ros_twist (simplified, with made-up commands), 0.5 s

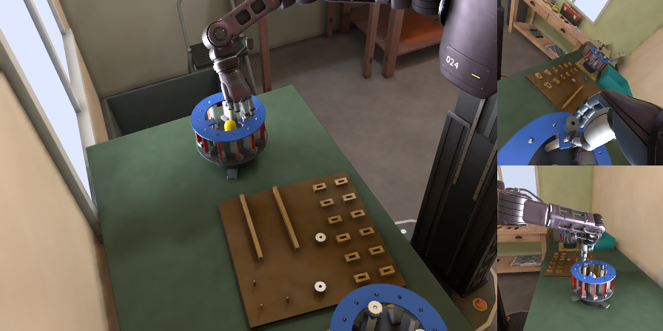R 477 -339 1053, -5 2 -100, 18 98 1, 16, tips 13 23 105, 20 54 106, 5 49 104, -9 35 48, -18 34 44. Base. Camera 890 503 1853, -29 -62 -73, -86 51 -9

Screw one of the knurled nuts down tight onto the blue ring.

twist: {linear: {x: -0.008, y: 0.031, z: -0.040}, angular: {x: 0.06, y: 0.12, z: 0.00}}
gripper: {position: 0.001}
thumb: {thumb_x: 0.000, thumb_y: 0.000, thumb_z: 0.000}
index: {index_x: 0.000, index_y: 0.000, index_z: 0.000}
middle: {middle_x: 0.000, middle_y: 0.000, middle_z: 0.000}
ring: {ring_x: 0.000, ring_y: 0.000, ring_z: 0.000}
little: {little_x: 0.000, little_y: 0.000, little_z: 0.000}
cmd_vel: {linear: {x: 0.000, y: 0.000}, angular: {z: 0.000}}
